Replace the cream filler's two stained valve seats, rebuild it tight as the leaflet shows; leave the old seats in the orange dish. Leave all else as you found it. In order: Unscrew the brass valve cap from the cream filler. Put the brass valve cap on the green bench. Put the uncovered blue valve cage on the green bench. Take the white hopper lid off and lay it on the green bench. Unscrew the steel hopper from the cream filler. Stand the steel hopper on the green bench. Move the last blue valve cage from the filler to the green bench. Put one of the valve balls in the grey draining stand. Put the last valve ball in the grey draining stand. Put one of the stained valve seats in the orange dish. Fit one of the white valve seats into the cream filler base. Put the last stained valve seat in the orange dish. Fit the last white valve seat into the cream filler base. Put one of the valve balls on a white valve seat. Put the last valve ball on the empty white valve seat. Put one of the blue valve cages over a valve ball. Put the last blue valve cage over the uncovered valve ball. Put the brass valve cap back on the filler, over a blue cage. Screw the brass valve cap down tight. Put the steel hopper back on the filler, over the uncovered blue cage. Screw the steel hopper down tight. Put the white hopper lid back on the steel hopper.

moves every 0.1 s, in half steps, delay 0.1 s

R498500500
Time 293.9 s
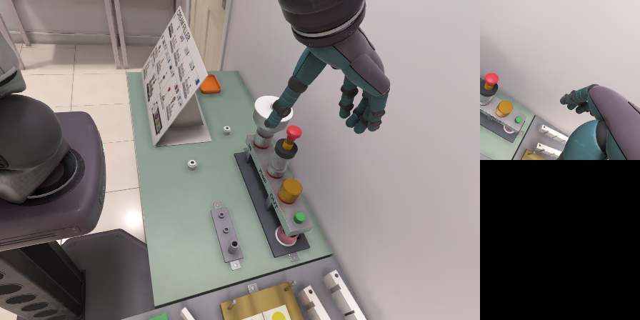C549 R535552320500600500595500532096t515488623i521606624m504606625r487607622l472604602e425500328

B500504500
B498515500
B497529500
B495544500
B494555500
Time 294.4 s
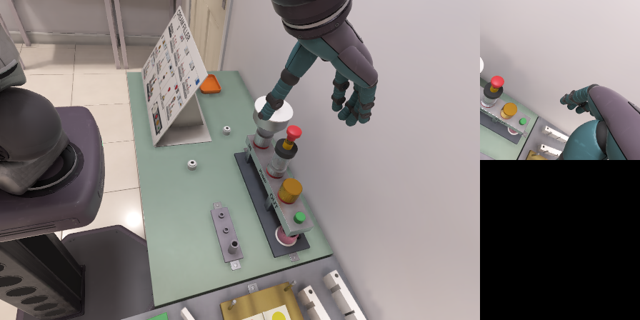C549 R531552329500600500595500532096t515488623i521606624m504606625r487607622l472604602e420500337

R497498504 B492562500
B492564501
B493562501
B494557500
B495548500
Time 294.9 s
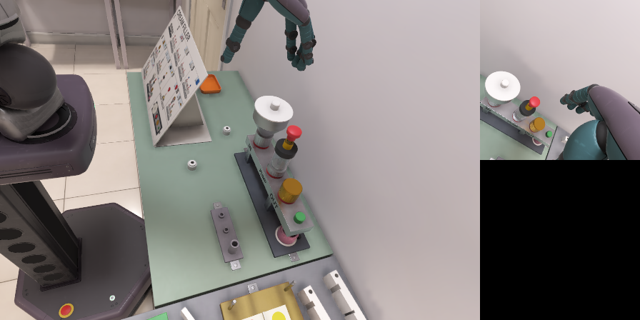C549 R517552359500600500595500532096t515488623i521606624m504606625r487607622l472604602e407500366

B496536500
B498521500
hold
hold
hold
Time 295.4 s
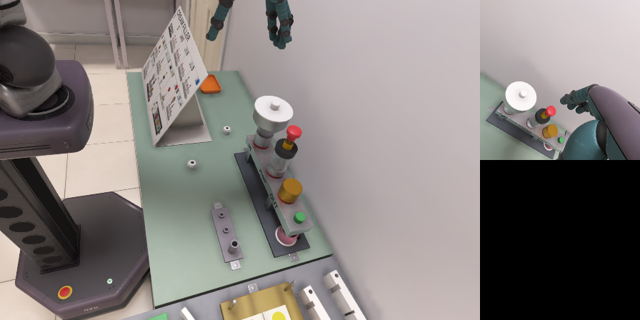C549 R514552367500600500595500532096t515488623i521606624m504606625r487607622l472604602e403500375

hold
hold
hold
hold
hold
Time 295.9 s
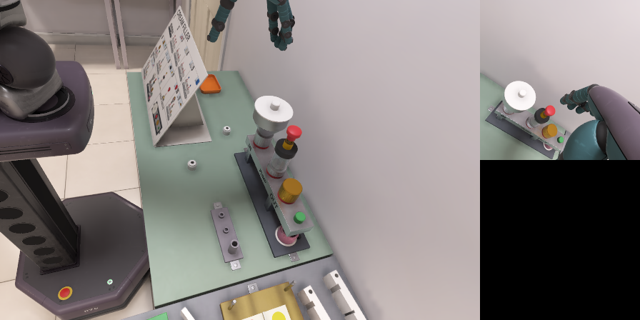C549 R513552368500600500595500532096t515488623i521606624m504606625r487607622l472604602e403500375

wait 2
Ri501500500m501500500r500484501l500495502
Ri502500500r500456492l502471507
Rm502500500r502437465l506442492
Ri502500500r503451448l507441464
Rr502477456l505465455
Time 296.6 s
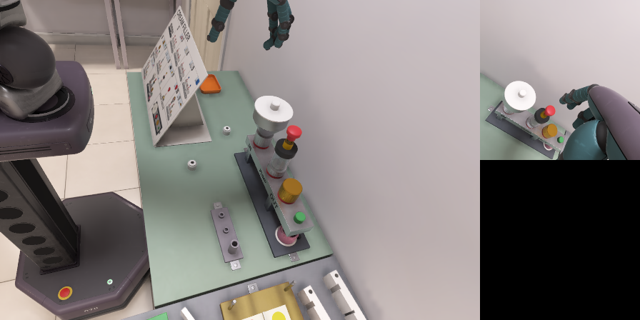C549 R513552368500600500595500532096t515488623i523605624m505606625r488551602l475560605e403500375

Rl501491465
Rr500500495l500500488
Rt500503501i500496501m500496500r500501496l501501494
R511506494500504500500t500512501i500485501m500488500
R529516487500508500500m500488500
